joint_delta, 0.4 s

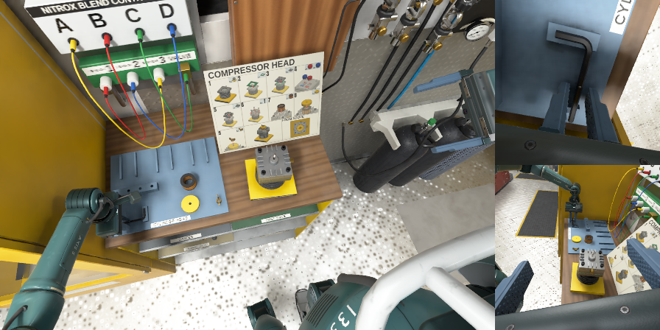R joints 28 64 4 110 -45 80 -63, 382 -243 395, 12 95 -29, 95 -2 31, 110. L joints 73 69 -94 79 -92 70 -82, 453 476 24, 0 0 -100, -100 4 0, 20. Torso joints 483. Base. Camera 190 168 807, 41 -11 -91, -26 -97 0

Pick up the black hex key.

L500500500500500500500480 B500500500
